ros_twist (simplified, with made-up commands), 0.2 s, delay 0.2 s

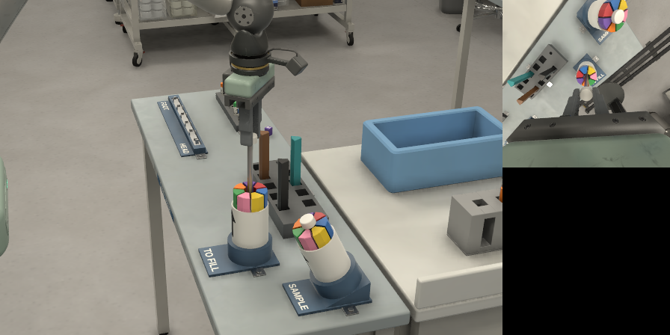R 572 -138 254, 0 0 -100, -63 -78 0, 23. Base. Camera 238 -1338 859, 24 85 -47, 96 -27 0

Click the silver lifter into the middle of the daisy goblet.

twist: {linear: {x: -0.001, y: 0.000, z: -0.128}, angular: {x: 0.00, y: 0.00, z: 0.00}}
gripper: {position: 0.000}
cmd_vel: {linear: {x: 0.000, y: 0.000}, angular: {z: 0.00}}
